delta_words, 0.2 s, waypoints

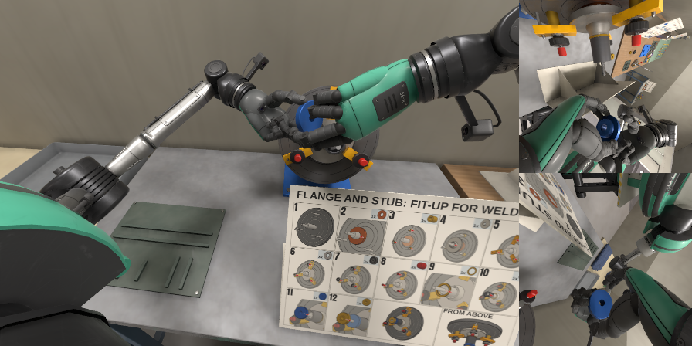R 91 183 334, -52 40 75, -69 32 -65, 74, tips 14 2 124, 24 91 126, 6 91 125, -10 40 65, -22 39 59. L 78 187 354, 55 -38 -74, -50 -86 8, 47, tips 15 -18 124, 24 -79 126, 6 -81 125, -10 -43 56, -22 -42 51. Base. Head 28 40. Camera 538, -1 67 74, 100 2 0

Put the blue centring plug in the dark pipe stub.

R left 3 down 2 away 5 tipaway 0 open 1t500500500i500500500m500500500r500500500l500500499 L right 0 close 15t503474493i498517497m500510498r500500500l500500500 B500500500
